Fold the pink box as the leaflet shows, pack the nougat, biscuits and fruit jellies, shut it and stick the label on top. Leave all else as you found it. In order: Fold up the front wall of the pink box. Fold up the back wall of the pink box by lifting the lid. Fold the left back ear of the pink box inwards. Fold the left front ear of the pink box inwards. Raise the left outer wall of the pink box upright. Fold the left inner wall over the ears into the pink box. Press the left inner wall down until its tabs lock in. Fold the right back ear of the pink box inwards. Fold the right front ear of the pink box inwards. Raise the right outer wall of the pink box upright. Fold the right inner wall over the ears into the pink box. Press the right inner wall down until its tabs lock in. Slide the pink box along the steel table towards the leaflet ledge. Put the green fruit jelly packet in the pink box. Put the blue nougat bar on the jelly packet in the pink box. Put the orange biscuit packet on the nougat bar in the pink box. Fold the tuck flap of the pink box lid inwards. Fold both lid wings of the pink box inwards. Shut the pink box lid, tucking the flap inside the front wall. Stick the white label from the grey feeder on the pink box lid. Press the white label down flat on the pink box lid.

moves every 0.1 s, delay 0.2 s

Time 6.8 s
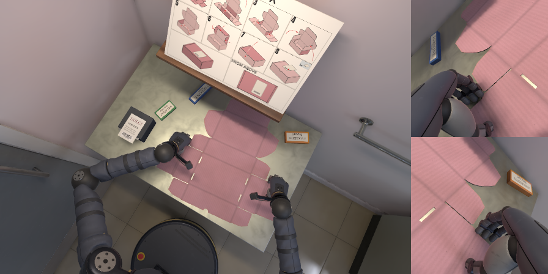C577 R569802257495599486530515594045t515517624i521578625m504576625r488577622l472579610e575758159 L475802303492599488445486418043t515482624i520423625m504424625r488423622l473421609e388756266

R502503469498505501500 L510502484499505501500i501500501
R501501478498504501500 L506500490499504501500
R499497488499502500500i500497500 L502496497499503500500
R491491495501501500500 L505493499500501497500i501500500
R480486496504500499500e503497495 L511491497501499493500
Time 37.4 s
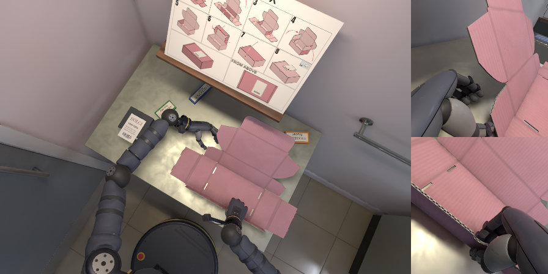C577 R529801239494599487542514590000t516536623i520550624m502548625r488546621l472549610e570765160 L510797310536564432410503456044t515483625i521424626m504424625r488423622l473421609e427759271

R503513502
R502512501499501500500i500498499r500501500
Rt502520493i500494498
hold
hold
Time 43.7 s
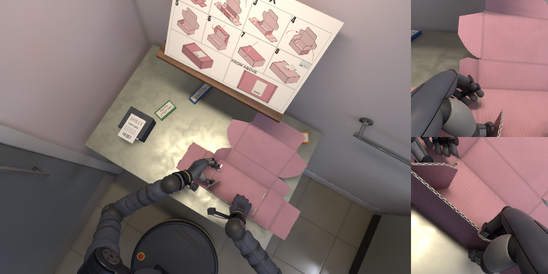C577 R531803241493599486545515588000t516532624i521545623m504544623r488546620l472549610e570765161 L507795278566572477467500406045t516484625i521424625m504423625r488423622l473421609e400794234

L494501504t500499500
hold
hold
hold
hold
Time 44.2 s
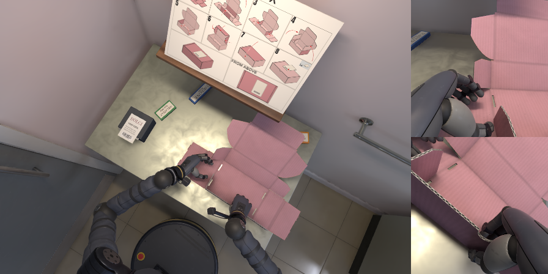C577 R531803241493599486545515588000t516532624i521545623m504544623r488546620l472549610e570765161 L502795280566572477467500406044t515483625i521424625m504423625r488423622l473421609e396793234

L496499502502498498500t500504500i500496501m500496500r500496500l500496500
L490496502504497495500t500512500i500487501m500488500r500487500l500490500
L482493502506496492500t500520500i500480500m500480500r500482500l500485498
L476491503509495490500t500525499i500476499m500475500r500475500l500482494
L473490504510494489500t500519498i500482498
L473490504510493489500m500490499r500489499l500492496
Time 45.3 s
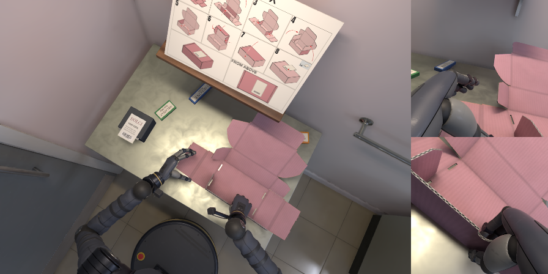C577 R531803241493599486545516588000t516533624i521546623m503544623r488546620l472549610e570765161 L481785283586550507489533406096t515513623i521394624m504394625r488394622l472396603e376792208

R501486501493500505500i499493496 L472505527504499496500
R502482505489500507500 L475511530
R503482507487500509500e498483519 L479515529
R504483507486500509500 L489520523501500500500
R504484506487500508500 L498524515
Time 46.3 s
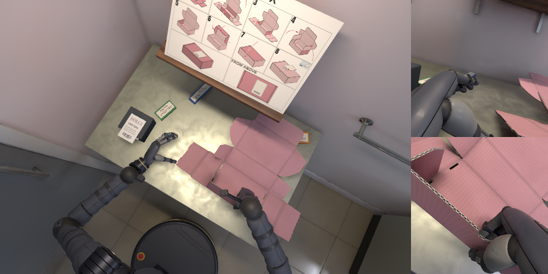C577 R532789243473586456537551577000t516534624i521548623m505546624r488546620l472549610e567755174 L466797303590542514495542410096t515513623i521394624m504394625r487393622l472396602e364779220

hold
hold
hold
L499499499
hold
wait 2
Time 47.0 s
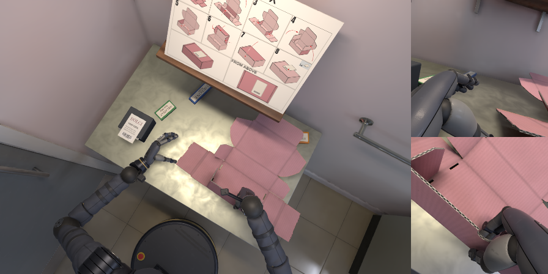C577 R532789243473586456538551577000t517534624i521547623m506546624r488546620l472549610e567755174 L466797303590542515495542410096t515513623i521394624m504394625r487393622l472396602e364779220

Rt501518493m499493496 L505500498500501500500
L510500496
R499502499502500499500 L515500493500501500500
R499506498504500498500 L517500489500501500500
R498511496508500495500 L513499490
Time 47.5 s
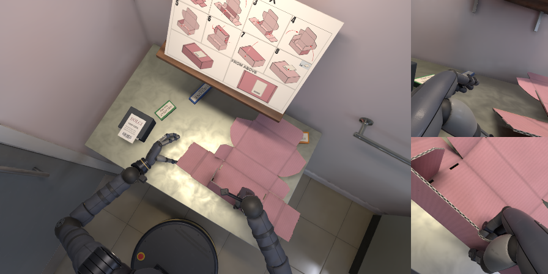C577 R532790243474587457538550578000t517534624i521547623m503545624r488546620l472549610e568756173 L469797301590542513494542410096t515513623i521394624m504394625r487393622l472396602e366781220

R497515494512500492500 L508499494
R496518493514500491500 L503498497
R495519493514500491500 L501498498
R496519494513500492500 L500496498499501500500
R497519495510500494500 L502493498497501500500
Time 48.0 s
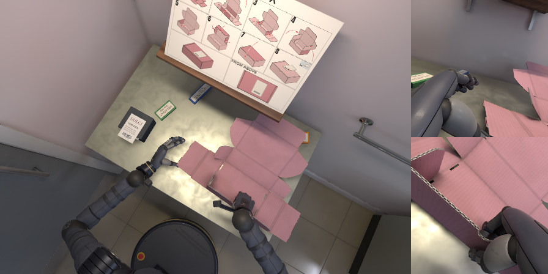C577 R531798241487597477543526586000t517534624i521547623m503545624r488546620l472549610e570762164 L473796298590542513493543410096t515513623i521394624m504394625r487393622l472396602e369785217

R498516497506500496500 L505487500493502501500
R499512498 L510482501489504502500
R499510499 L515482503487506504500
Rt501521492i499495498m501497499 L519485505487508506500t501499500
L521488507487509508500
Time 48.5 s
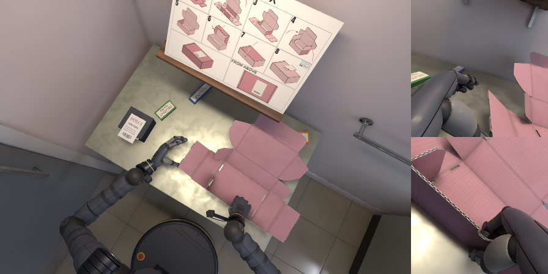C577 R530803240494599489545512589000t516533624i521546623m503544623r488546620l472549610e570766160 L477789297589546501486528405096t514513623i521394624m504394625r487393622l472396602e368781225

L522491507486509508500t502499500
L525495508485508508500
L528498509485508507500
L531501509485508507500
L533502508485507507500t503500500
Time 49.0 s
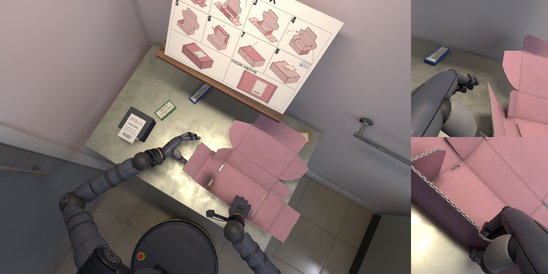C577 R530803240494599489545513589000t516533624i520546623m504544623r488546620l472549610e570766160 L490785299580554473468499405096t514512623i521394624m504394625r487393622l472396602e375769249

R500510498497500501500 L533502507485507506500
R499510498496501502500 L532502507485508505500t503499500
R499510498494501502500 L532502507485508504500
R498510497492500503500 L531503506485508503500t503498500
R498510497493500503500 L530504502485506503500
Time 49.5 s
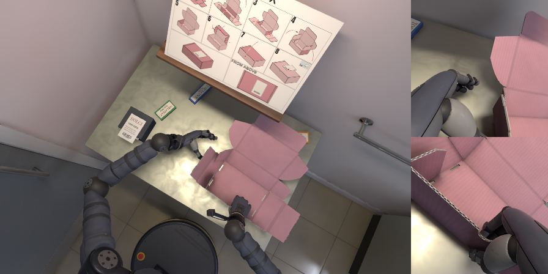C577 R530803240492599486545516588000t516533624i520547623m504545624r488546620l472549610e570765161 L507786302568550446456469416096t515512622i521394624m504394625r487393622l472396602e398770261

L528505499485504503500t503497501
R497510496497500501500 L521505496488502503500t502496501
L514505496492500502500
L507503498
Lt501498501
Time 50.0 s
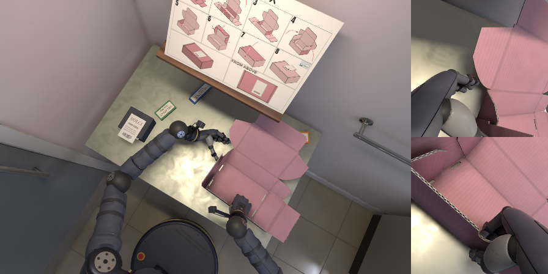C577 R530803240490598482545521587000t516534624i520547623m504545624r488546620l472549610e569765162 L519788300561538430451448430096t517509623i521394624m504394625r487393622l472396602e416770265

Lt500498501
hold
Lt500499500
Lt499499500
hold
hold
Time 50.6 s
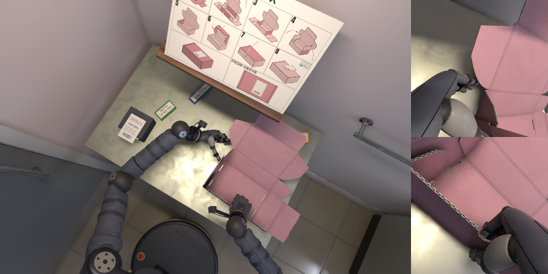C577 R530803240490598482545521587000t516534624i520547623m504545624r488546620l472549610e569765162 L519788300561538430452448430096t517509623i521394624m504394625r487393622l472396602e417770265

hold
Lt499499500
hold
hold
hold
hold
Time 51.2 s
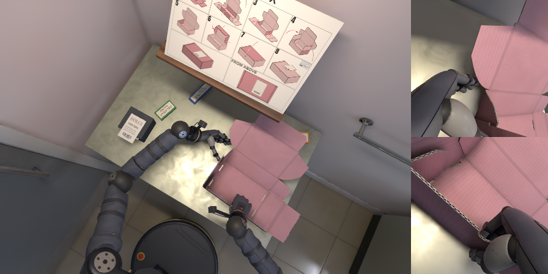C577 R530803240490598482545521587000t516534624i520547623m504545624r488546620l472549610e569765162 L519788300561538430452448430096t515508623i521394624m504394625r487393622l472396602e417770265

hold
hold
hold
hold
Lt501499500
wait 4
Lt501498501
hold
hold
hold
Lt501499500
hold
Lt501500500
hold
Lt501499500
hold
hold
hold
Lt501500500
hold
hold
hold
Lt502499500
L501501500
L504501500498502500500
L507502501496505499500
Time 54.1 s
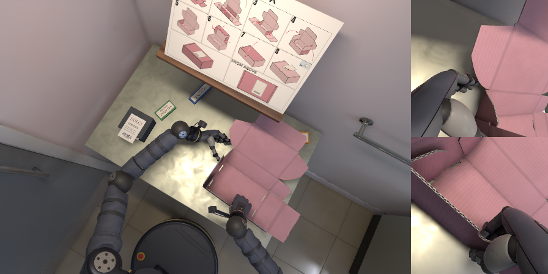C577 R530803240490598482545521587000t516534624i520547623m504545624r488546620l472549610e569765162 L519788300561538430452448430096t516509622i521394624m504394625r487393622l472396602e417770265

L511502501495510498500
L512502499494513498500
L511500496494513497500
L507497492495512497500
L499494487498508499500
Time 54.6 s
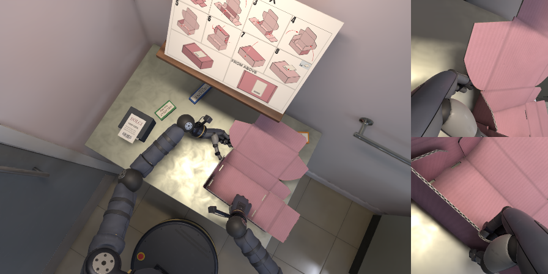C577 R530803240490598482545521587000t516534624i520547623m504545624r488546620l472549610e569765162 L524788299548528417438444445096t516508622i521394624m504394625r487393622l472396602e430766267

L492492482499504501500
R497510496497500500500 L487493480499500503500
L486493479499497505500t500500501i500501500
L488496482499495505500
L492498487499496504500
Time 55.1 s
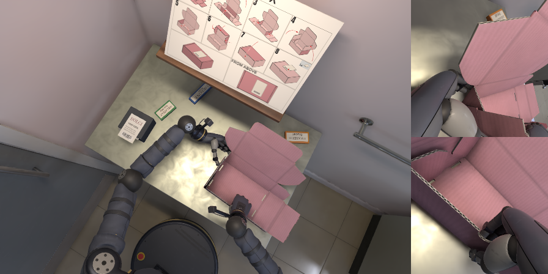C577 R530803240490598481545521587000t516534624i520547623m504545624r488546620l472549610e569765162 L519785289542527413437440451096t516508623i521394624m504393625r487393622l472396602e423769266

R498510496 L496499494499498503500r500501500
L500500498i500496499m500501501
Lr500503501
Lm499502501
Lt500500499
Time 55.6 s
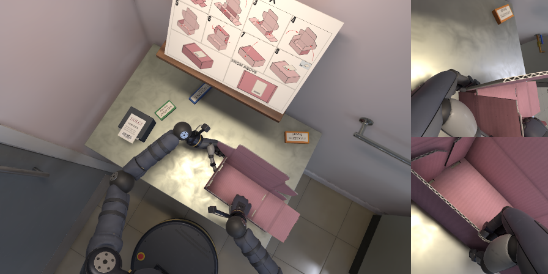C577 R530803240490598481545521587000t516534624i520547623m504545624r488546620l472549610e569765162 L517784286545528415441437448096t516508623i521397625m505392625r488391621l472396602e418770265

Lr500504501
hold
Lt500499501m499503501
hold
Lm499503500r499504501
hold
Lt501499500r500504501
hold
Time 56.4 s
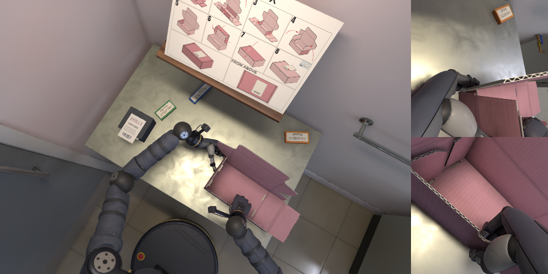C577 R530803240490598481545521587000t516534624i520547623m504545624r488546620l472549610e569765162 L517784286545528415441437448096t515508623i521395625m504393625r487393621l472396602e418770265

Lr500504501
L501501500499500500500t501500500
hold
L501501499r500504502
L501500497501497502500
L500500496502493503500e487499500
L500500493504490505500m500502501r500505501
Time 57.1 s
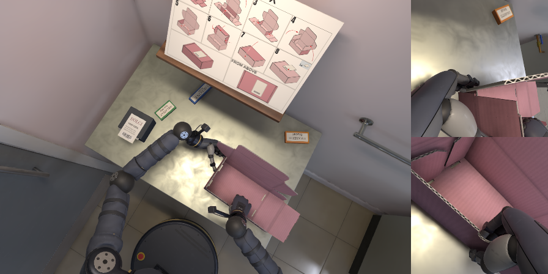C577 R530803240490598481545521587000t516534624i520547623m504545624r488546620l472549610e569765162 L517784286546529416443437447096t515509623i521395625m504394625r487393622l472396602e417770265

L501500491506487505500
L503501491508486504500
L504503490509486503500
L504505490511488502500m500502500
L504506490513490501500
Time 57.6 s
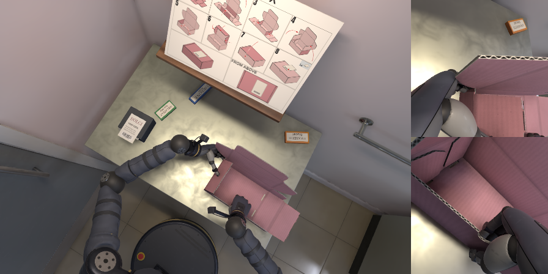C577 R529803240490598481545521587000t516533624i520546623m504545624r488546620l472549610e569765162 L518784283562543434462443428096t516509623i521395625m504394626r488393621l472396602e407770264

L504507489515491500500
L503508490516493499500t498499500i500499500
L503509491517497498500t497499500
L503510492517499498500t496499500i500499500m500499500
L503509494514500499500t495499500r500501500
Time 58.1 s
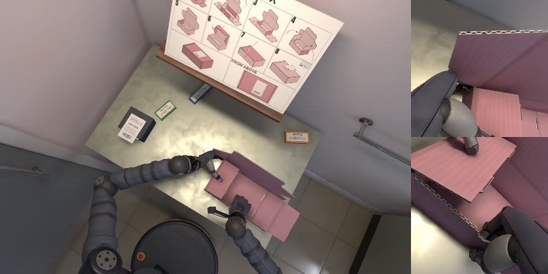C577 R529803240490598481545521587000t515533624i520546623m504545624r488546620l472549610e569765162 L518788280571556457473466410096t519508623i521394624m504395626r487396622l472396602e401773260

L504507495510500499500t494499500r500499500
L504506497t492499500m500499500r500498500
Lt492498500r500497499
Lt491498500i501502501r500497499
hold
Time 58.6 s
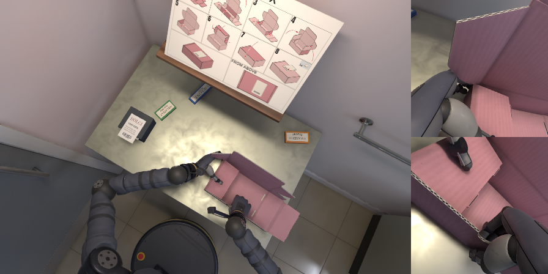C577 R529803240490598482545521587000t516533624i520546623m504545624r488546620l472549610e569765162 L518789279573559466473479406096t519508623i521393624m504394626r487395622l472396602e399776257

Lt491498500
Lt491499499
Lt491499499
Lt491499499i501503501
Rt502518494
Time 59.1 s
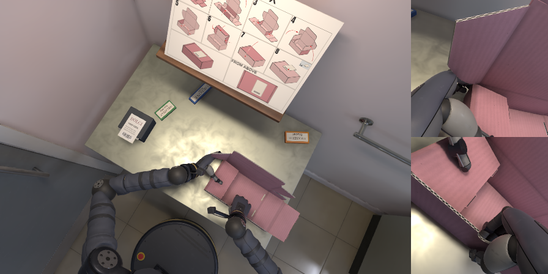C577 R529803240490598482545521587000t516533624i520546623m504545624r488546620l472549610e569765162 L518789279573559466474479406096t516508623i521393624m504394626r487393622l472396602e399776257

R499508498t501508497i500498499m500498499 Li500503501
R499507498499500500500t500499500i500501500m500501500
R498503497501500499500t500498500i500502500m500502500r500502500l500502500
R498499496502500499500t500498500i500504501m500504501r500504500l500504500
R498496497503501498500t500497500i500505501m500505501r500505500l499505500e503497498
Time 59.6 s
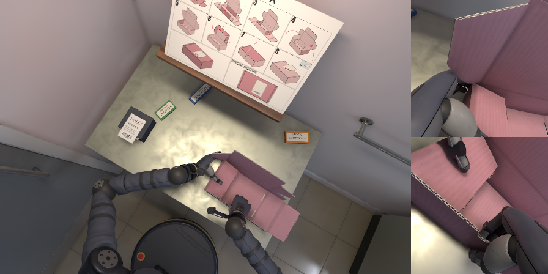C577 R529803240491598483545519587000t516531624i520547622m504546623r488546620l472549610e569765161 L519790279573559466474479406096t514508623i521394624m504394626r487393622l472396602e400776257

R498493497504501498500t500491500i500515501m500514500r500513501l499513500
R499487497505500498500t500484501i500523502m500524502r500524502l499522500 Lt495498500
R499481498504501498500t500479500i501528502m500525501r500526501l500525500
R499471500504502500500t500486500i501521501l501519500
R499462501504502501500t500495500m500513500r499512500l501511499 Lt496498500
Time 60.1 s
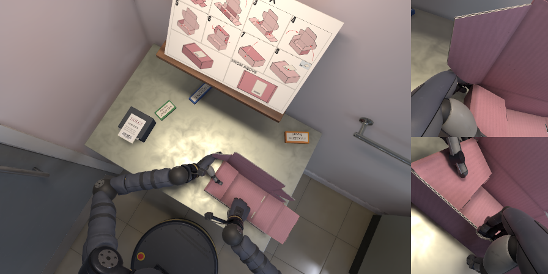C577 R529797238495599491547510588038t515516624i520571625m504569625r488569622l471572610e571764160 L519790278573559466473479406096t514509622i521395625m504394626r487393622l472396602e400776257

R500461509504503503500r499507500l501507499 Li500500499
R499466520505505504500
R497479530506506506500 Lt496498500i500499499
R495491539507506507500r500501500e489498519 Li500499500
R494501541508507508500e486502518 Lt496498500i500503501
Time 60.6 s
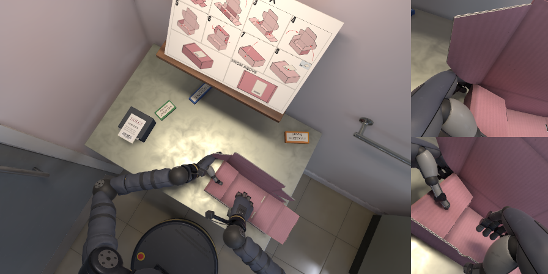C577 R528779247488599501553505585056t515511624i521582625m504582625r487582622l472585609e570759167 L519790278573559466473479406096t514509623i521395624m504394626r487393622l472396602e400776257

R494506540508508508500 Li500505502
R494511531506506506500 Lt497498501
R496515520504504503500 Li500505502
R498517510503502501500 L499501501500500501500
R499518503 L498500502499500501500t497498500
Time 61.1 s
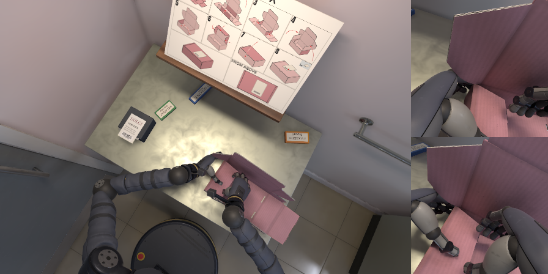C577 R524783265478596514561503579056t515511624i521582625m504582625r487583622l472585609e563762175 L519790278573560466473479406096t515510623i521399625m504394626r487393622l472396602e400776257

R499517500 L494498505495498502500
R499512500 L489495509491497504500e496489508
R500508500 L489494510490497504500t500501500i499501500e496488509
Rt499500500 L492496508492498503500t502504500i500497499
Ri500501501 L496498504495499502500t503504500i500493498
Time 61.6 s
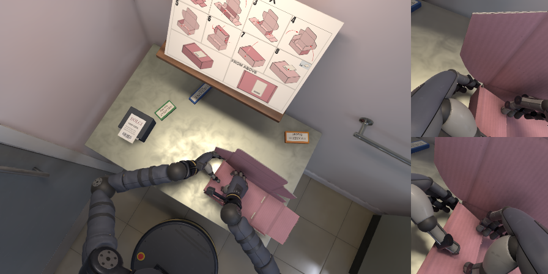C577 R524790267477596516562502579056t516511624i521582625m504582625r487583622l472585609e561765173 L515788281571559461478466408095t512508623i521402626m504394626r487393622l472396602e398772260

hold
Li500495499
L500500500
hold
L499500500500499499500t500490501i500505501m500506499r500506500l500504502
L497500498500499495500i500512501m500512500r500512500l500509505
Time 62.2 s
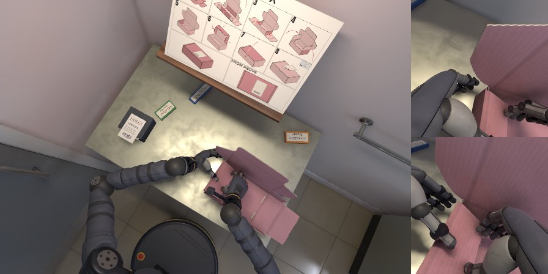C577 R524790266478596516562501579056t515511624i521582626m504582625r487583622l472585609e561765173 L514788282570558459479462410096t515512623i521395625m504394626r487393622l472396602e398771261

L494499495500499491500t500491501m500512500r500512500
Ri500501499 L490497492501498486500t500494500i500507499m500505500r500505500l500506503
L488497490501498483500t500495500i500500499m500505500r500504500
L487498489500498482500m500501500r500503500l501502501
R498504500i500501500 L488498489500498482500t500490501i500503500m500504500
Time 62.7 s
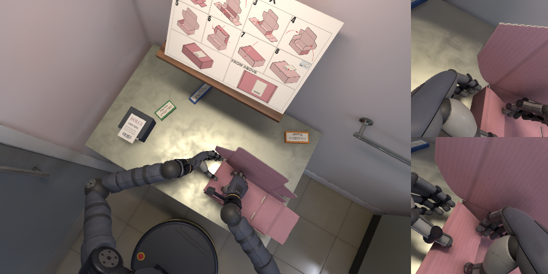C577 R524790267477596516562502579056t515511624i521582625m504582625r487583622l472585609e561765173 L511787280580546462476466409078t515500624i521408626m504406625r487405622l472405607e388774254

R495510500500501500500 L490498488501499483500t499500500i500501500m500501500
R491516502500502500500 L493499487501500485500t500501500
R486519507 L498501486500502489500
R482518510499501500500i500499500 L502502488499504494500t500502500
R483513511t501500500e487502511 L504502492
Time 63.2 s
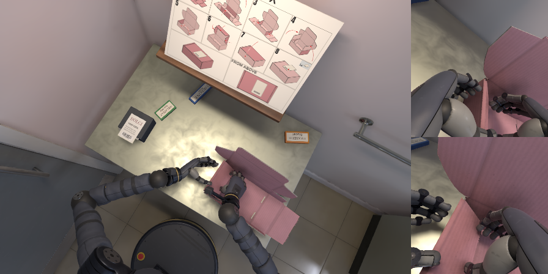C577 R521795267478596516563502577056t514512624i521583625m504582625r487583622l472585609e558768174 L506785273591520463468476408073t515496624i521409626m504409625r487408622l473406608e378777244

R484508510e489499510 L506501494m500502500
R486504509t502500500 L508501493500501500500i500501500
R486502508i502499501 L510501492i500502500m500504501
R485502508t506500500i502498501 L510502491m500505501
R485503507501498502500t508499501 L510503491i501505501m500507502
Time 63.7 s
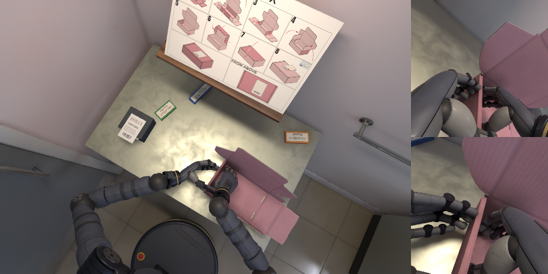C577 R515799272479597515565502576056t510512624i517583625m504582625r487583622l472585609e552768179 L507784271591517462466478409078t515498624i521405625m504404624r487408622l473406608e379779242

Rt511499501i506497501 L510506492i501507501m500509502
R489503504t513498501i507497501 L509510492m499510502
R490504503t515498501i508496501m501500500 L508514492i500508501m499511502
R491503503t516497501i508495501 L507516493i499508501m498511502
R492503502t517497501i508495501 L506517493i497508501
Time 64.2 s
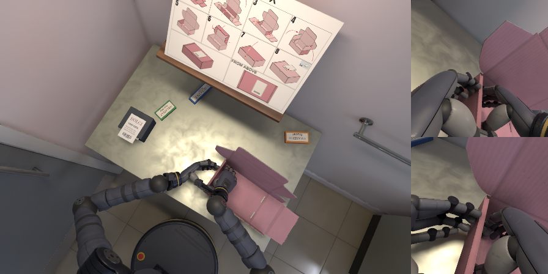C577 R514799272480597516566501575055t508513624i515584625m503582625r487583622l472585609e552768180 L507786271592517464468479407077t515498624i523406625m505405624r487408622l473406608e380781240

R493503502t517497501i508495501 L505516494i497509501m498510502
R493503502t517498501 L505514494i497508501
R492502502t515498500i507495500 L505513494t492497500i498507500
R492502502t514498500i507495500 L505513494
R493502502 L505513494i499505500
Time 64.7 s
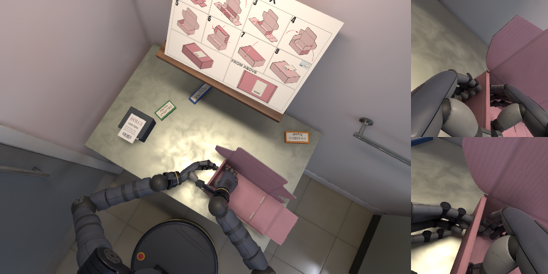C577 R516799272479597516565501576056t515511625i521583626m504582625r487583622l472585609e553769178 L506790272592516463467478408076t525501624i521410626m504409626r487408622l473406608e379779241

R493501501 L504514493t487494500i499504500
L504513493t485493500i499503500
R492501502t509499499 Lt481492500i499502500m499505500
Rt508499499 L505508494t478492501i500501500m499504500
R493501502t507498499i502494499 L504503494500502501500t477492500i500501500
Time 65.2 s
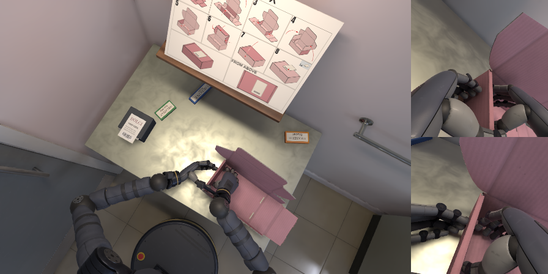C577 R516799271479597516565501576056t519511625i524583626m504582625r487583622l472585609e553769178 L506791272591516463467477409075t529501623i520412625m504411626r487408622l473406608e378778242

R494500502t506499500 L503496495501501502500t475491500i501500500m500503500
R497499499t505499500i501494499 L502489495502500502500t476490500i501500501
R500498497t504500501 L502485496502499501500t475491498i502500501
R502498497t502499500i499496500 L501486497502499501500t481493498m502503500
R502498498t500499500i498498500 L500489498502499501500t488495498
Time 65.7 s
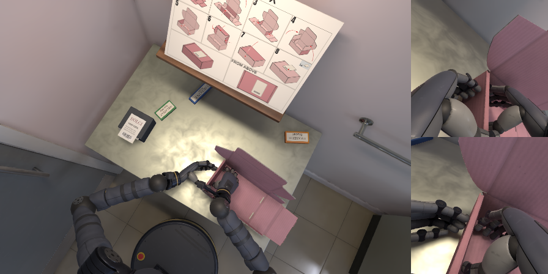C577 R516800271478596516564502577055t520511624i525580625m504582625r487583622l472585609e554769177 L506787271592519465470476408071t512496624i520409625m502410626r487408622l473406608e379781239

R501499499t496500500i498500500 L501495500502499500500t496498499m502501500
Rt494501500i500501500 L501498500t501500500i500499499m502501500
Rt494501500i499502501 Lt505502501m502500500
Ri499503501 Lt508504501
L501500499500502500500t513508501i500497500m501497500r500498500l500498499
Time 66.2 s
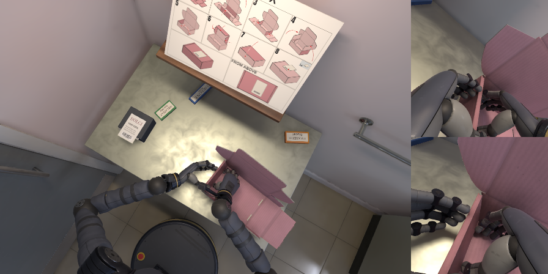C577 R517799270478596516564502577055t518510624i523578625m504582625r487583622l472585609e555769176 L506783271592521467472477407066t499491623i521410626m504411625r487408622l473406608e380782238

Ri499503500 L500501500499505499500t511507501m500496500
R499500501500501500500 L499502502498508498500t508505500
R497500503500503500500i500502500 L500503503498510498500t504502500m499498500
R494501505500504500500 L500503503498509498500e494463532
R491501507500504500500i500502500 L501503501
